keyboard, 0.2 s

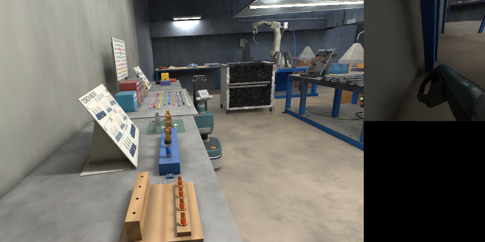R -592 1121 2368, -66 75 3, -5 -9 99, 11, tips 15 27 124, 15 63 126, 6 44 68, -10 41 60, -22 40 54. Base. Camera 1180, -2 29 96, 100 5 0

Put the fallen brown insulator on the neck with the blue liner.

> x11 B 2 12 -0.1
